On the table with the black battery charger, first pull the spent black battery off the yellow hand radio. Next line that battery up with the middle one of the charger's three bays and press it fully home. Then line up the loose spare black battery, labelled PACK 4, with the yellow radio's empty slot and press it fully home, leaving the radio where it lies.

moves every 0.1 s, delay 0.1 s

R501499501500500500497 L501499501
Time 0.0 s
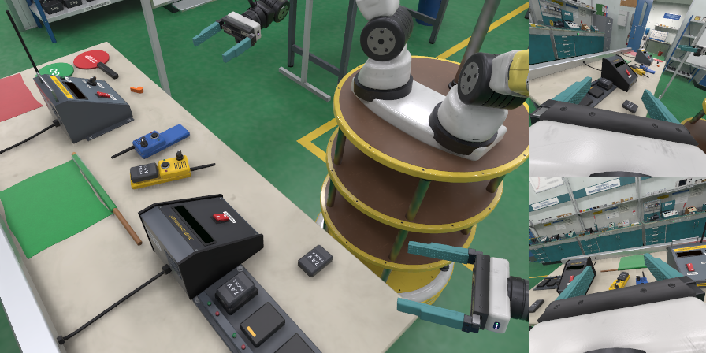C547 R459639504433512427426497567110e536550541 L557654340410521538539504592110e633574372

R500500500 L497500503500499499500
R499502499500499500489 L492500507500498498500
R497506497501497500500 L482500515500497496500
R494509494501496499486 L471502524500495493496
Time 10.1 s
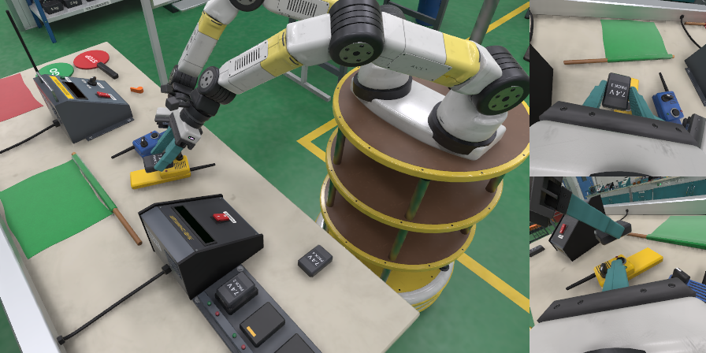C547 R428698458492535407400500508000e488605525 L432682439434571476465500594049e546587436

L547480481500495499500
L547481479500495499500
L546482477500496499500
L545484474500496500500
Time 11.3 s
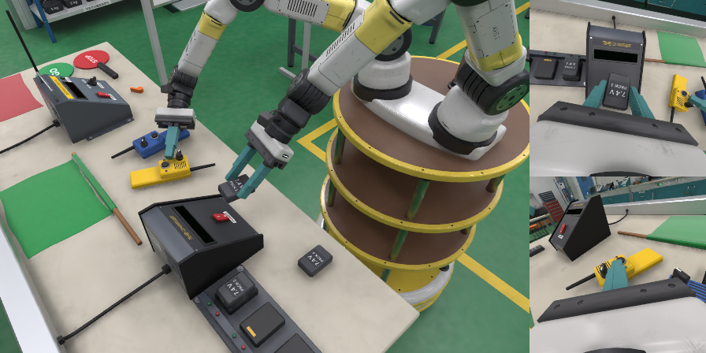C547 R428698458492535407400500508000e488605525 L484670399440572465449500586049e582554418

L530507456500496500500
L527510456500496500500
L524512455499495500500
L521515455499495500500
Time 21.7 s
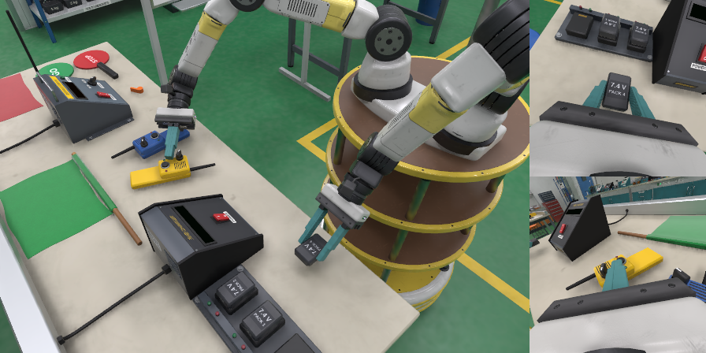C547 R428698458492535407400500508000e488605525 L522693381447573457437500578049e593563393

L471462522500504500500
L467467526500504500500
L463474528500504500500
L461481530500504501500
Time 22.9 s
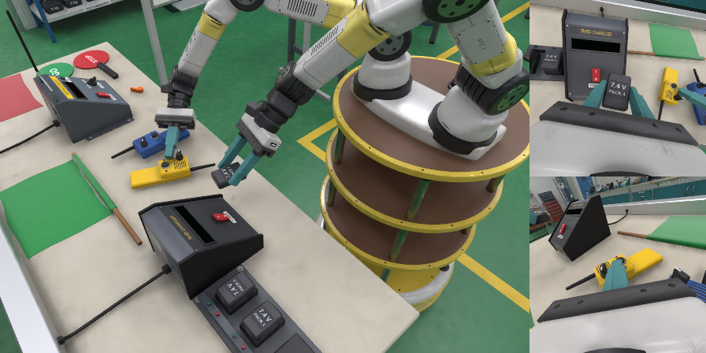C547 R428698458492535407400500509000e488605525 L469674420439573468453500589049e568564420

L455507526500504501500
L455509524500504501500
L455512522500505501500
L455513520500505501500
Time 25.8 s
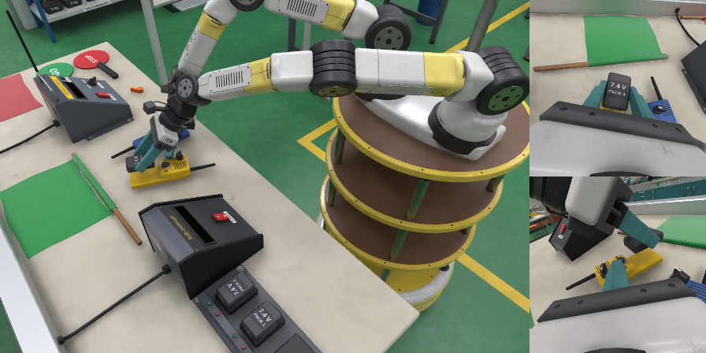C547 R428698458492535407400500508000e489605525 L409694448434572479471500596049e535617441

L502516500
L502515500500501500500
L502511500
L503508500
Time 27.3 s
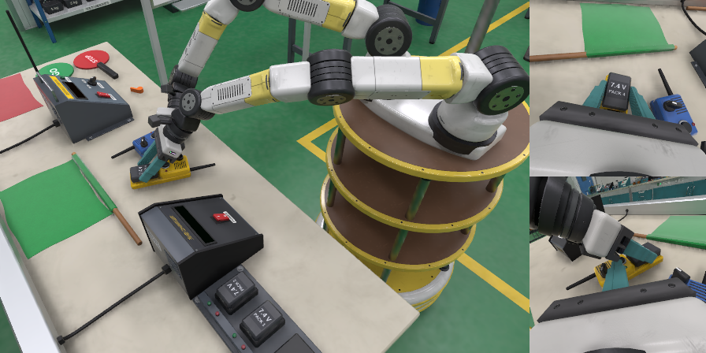C547 R428698458492535407400500508000e488605525 L409703448434572480471500596049e535622442

hold
hold
L502498500
hold
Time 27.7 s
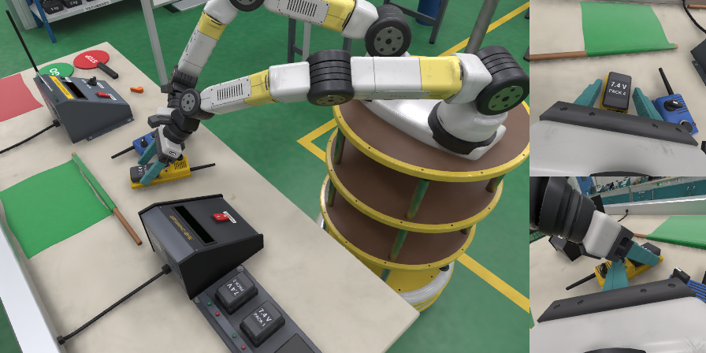C547 R428698458492535407400500508000e488605525 L410703448434572480471500596068e535622442

hold
hold
R502498502 L502493500
R502492504501501500510 L502486500
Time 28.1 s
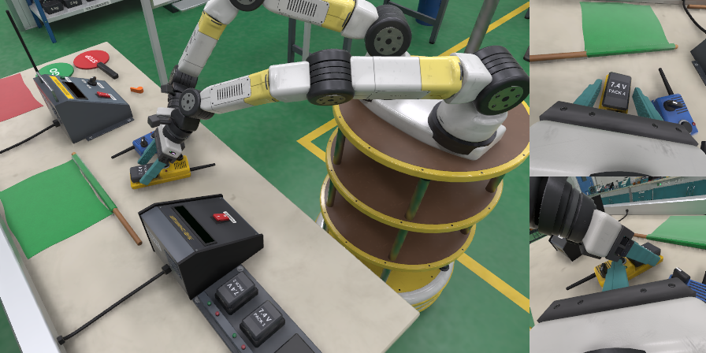C547 R428698459492535407400500508000e489604525 L409702448434572480471500596068e535621442

R502482510 L504475500
R503475517501500500532 L507465500
R504475525 L514461500
R505478530500499500516 L520463501
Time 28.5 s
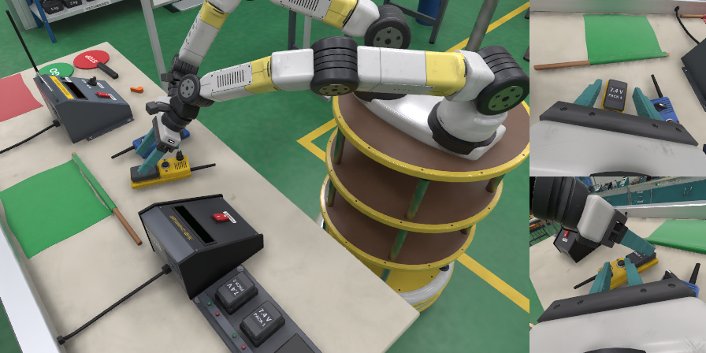C547 R429689466491536407400500509032e492596528 L412689448434572480471500596068e537609438

R503483529 L521468501
R503487523500500500505 L518475501
R502491514 L512484500
R502494508 L507490500
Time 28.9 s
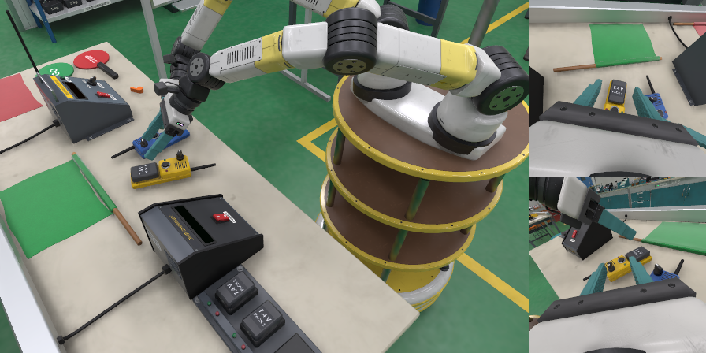C547 R430683477491536407400500509050e494592533 L420677449434572480471500596068e542596435

R502497504 L504495500
hold
L502499501
hold
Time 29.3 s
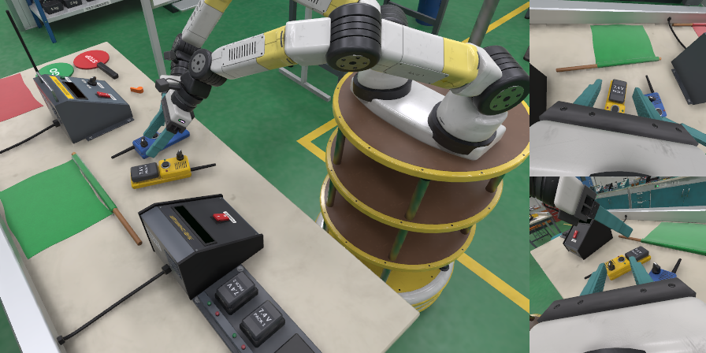C547 R430683477491536407400500509050e495592533 L420677449434572480471500596068e543595434

hold
hold
hold
hold
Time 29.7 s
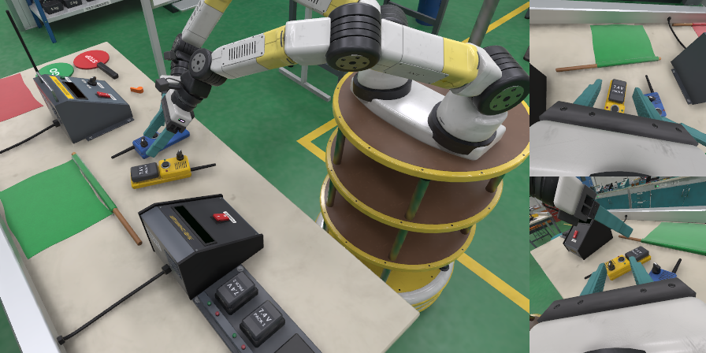C547 R430683477492536407400500509050e495592533 L420677449434572480471500596068e543595434

hold
hold
hold
hold
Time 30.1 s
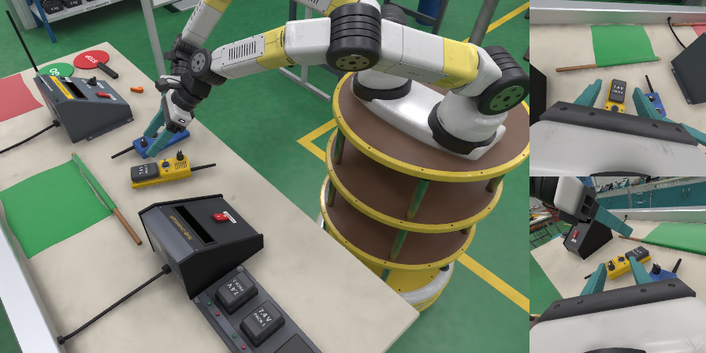C547 R430683477492536407400500509050e495592533 L420677449434572480471500596068e543595434

done
